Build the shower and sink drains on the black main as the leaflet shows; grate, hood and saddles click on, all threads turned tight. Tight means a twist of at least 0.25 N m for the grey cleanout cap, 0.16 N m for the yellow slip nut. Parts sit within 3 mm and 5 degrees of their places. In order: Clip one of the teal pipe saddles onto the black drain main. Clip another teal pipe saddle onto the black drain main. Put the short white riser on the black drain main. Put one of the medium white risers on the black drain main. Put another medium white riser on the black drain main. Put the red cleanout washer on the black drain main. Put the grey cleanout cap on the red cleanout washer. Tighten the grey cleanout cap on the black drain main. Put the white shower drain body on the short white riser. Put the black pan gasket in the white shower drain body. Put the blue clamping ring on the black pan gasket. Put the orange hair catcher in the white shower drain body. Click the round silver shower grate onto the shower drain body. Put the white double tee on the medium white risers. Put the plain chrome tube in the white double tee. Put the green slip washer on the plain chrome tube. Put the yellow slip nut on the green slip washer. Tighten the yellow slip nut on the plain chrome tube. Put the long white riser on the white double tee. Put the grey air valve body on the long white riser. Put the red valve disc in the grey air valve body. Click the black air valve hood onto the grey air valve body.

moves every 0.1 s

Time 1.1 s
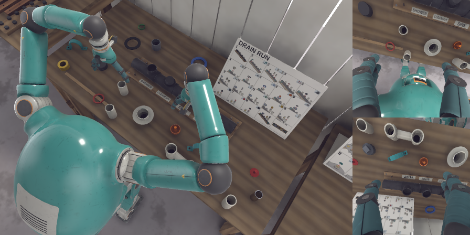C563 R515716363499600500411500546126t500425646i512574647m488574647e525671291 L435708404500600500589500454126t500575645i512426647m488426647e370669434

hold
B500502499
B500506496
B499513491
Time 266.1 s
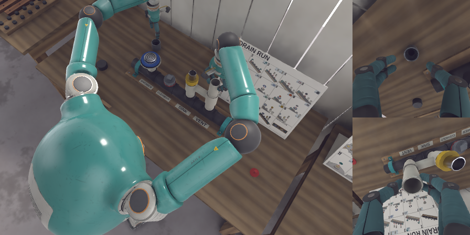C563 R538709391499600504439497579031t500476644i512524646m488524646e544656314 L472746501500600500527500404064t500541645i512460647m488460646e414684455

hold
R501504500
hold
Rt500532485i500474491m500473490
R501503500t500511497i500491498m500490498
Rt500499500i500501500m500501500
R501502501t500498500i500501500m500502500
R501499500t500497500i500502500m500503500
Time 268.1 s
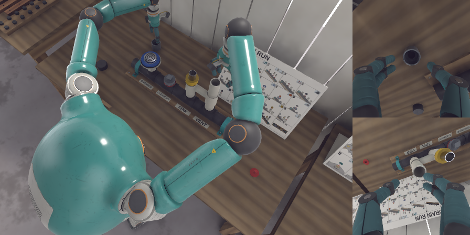C563 R544692384500600503445498584050t500466645i512533646m488533647e543649309 L472756500500600500527500404067t500542645i512459647m488459646e413687455

R527534462500508500500e522508459
R526541463499508500500
R526542463499508500500
R526541463500508500500
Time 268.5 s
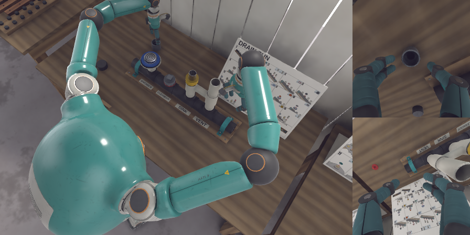C563 R555708368500600502456498590050t500466645i512533646m488533647e552655292 L472757500500600500527500404067t500543645i512459647m488459646e413688455

R527541463499508500500
R526540463499508500500e509515467
R526541463499508500500e507515467
R526541463499508500500e506517469
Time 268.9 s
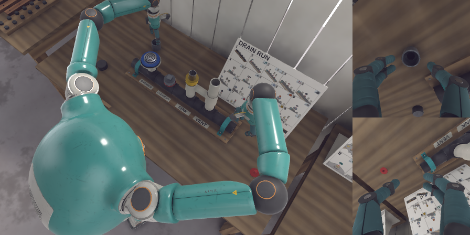C563 R565724353500600501465499594050t500466645i512533646m488533647e556662276 L472756500500600500527500404067t500543645i512459647m488459646e413688455

R526541463499507500500e504516471
R526540464500507500500e502515472
R526540463500508500500
R526540463499508500500
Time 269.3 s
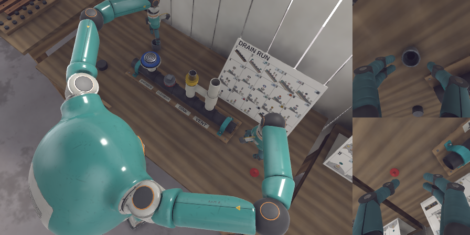C563 R578744335500600501478499597050t500466645i512533646m488533647e558670264 L472757500500600500527500404067t500543645i512459647m488459646e413688455

R525538466499507500500
R520531472499506499500
R514522480500504499500
R508511489
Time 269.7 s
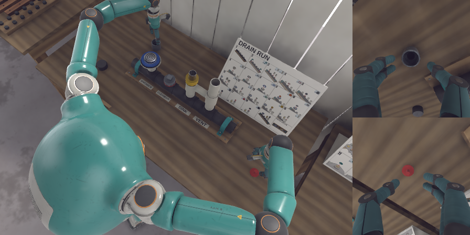C563 R586757323500600500486500599050t500466645i512533646m488533647e558675257 L472756500500600500527500404067t500543645i512459647m488459646e413688455

R502503497500501500500
hold
hold
hold
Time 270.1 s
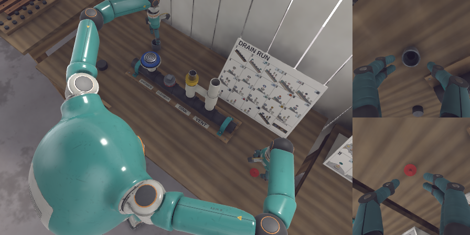C563 R587758322500600500487500599050t500466645i512533646m488533647e558676257 L472756500500600500527500404067t500543645i512459647m488459646e413688455

L499511500t500499500m500500501
L499522499t500492500i500506500m500506500
L499527499t500498500i500502500m500502500
L500524500t500489499i500509499m500508499
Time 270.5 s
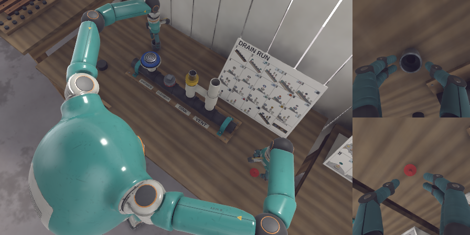C563 R587758322500600500487500599050t500466645i512533646m488533647e558676257 L471765500500600500527500404060t500538645i512462647m488462646e413691455

L501514500t500502500i500499500m500499500
hold
L500500500
hold
Lt500496500i500504500m500504500
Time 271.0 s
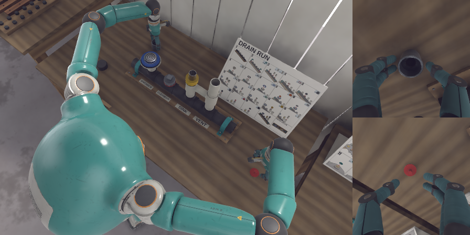C563 R587758322500600500487500599050t500466645i512533646m488533647e558676257 L471768500500600500527500404062t500540645i512461647m488461646e414692455

Lt500488500i500512500m500512500
Lt500488500i500512500m500512500
Lt500493500i500507500m500507500
Lt500489497i500508498m500508498
Lt500472489i500521493m500521493
